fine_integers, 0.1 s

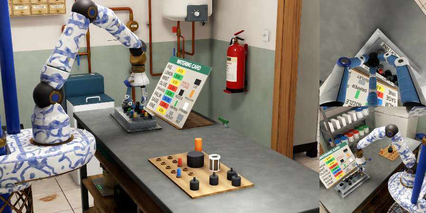R 476 166 115, -1 0 -100, -10 100 0, 23, tips 0 -18 146, 19 10 146, -16 9 146. Base. Camera -233 -1672 620, 39 89 -25, 91 -41 -2
47561,16618,11492,1529,-31299,32,2255,0,-1833,14600,1855,1046,14581,-1562,934,14613,0,0,0

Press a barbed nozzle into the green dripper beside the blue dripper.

47449,22972,11185,3008,-31244,-99,759,0,-173,13769,-249,-112,13350,524,-278,13354,11,3,0
